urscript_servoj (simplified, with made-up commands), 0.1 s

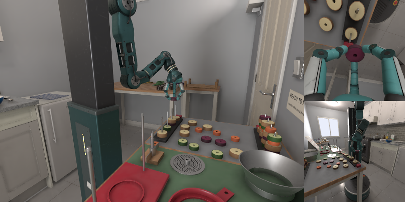R joints 11 -1 123 -41 -107 -119, 346 -122 1010, 1 1 -100, -1 100 1, 39, tips 0 -26 152, 25 14 152, -25 15 152. Torso joints 840. Base. Camera -469 -625 1231, 75 62 -25, 64 -77 -2
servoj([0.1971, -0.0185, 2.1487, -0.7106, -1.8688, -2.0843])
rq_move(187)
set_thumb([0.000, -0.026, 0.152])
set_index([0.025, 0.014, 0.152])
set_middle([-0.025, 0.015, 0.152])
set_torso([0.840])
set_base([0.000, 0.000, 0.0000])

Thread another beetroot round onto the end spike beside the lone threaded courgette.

servoj([0.2975, -0.1126, 2.2629, -0.7431, -1.9116, -2.0763])
rq_move(213)
set_thumb([0.000, -0.004, 0.142])
set_index([-0.003, 0.000, 0.137])
set_middle([0.003, -0.002, 0.136])
set_base([0.000, 0.000, -0.0001])
